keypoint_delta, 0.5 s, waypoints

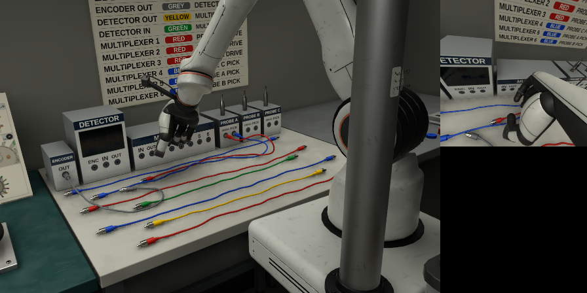R -197 409 1091, -39 91 -10, -8 8 99, 20, tips 24 38 155, 24 96 156, 9 62 105, -14 57 93, -31 56 84. Base. Camera 482, -2 34 94, 100 4 0

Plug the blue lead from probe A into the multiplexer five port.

R371535415535503473492497467t500500500i500500500m500500500r500501499l500500500 B500500500
